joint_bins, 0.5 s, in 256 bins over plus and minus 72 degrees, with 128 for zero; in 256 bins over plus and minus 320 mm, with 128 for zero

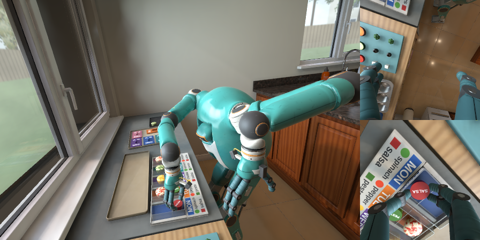R joints 112 -10 -70 46 79 -88 45, 420 253 44, 0 2 -100, 83 55 1, 32, tips 0 -26 145, 12 25 147, -12 22 146. L joints 90 143 -73 130 -66 78 -168, 252 483 192, -1 2 -100, -100 -5 1, 126, tips 0 83 141, 12 -82 142, -12 -82 142. Torso joints 410. Base. Camera 558 800 604, -30 -89 -34, -93 35 -9

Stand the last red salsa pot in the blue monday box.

128 128 128 128 128 128 128 72 128 126 128 128 131 128 128 129 128 128 128 128 128 128 128 128 255 128 128 128 128 128 128 128 128 128 128 128 128 128
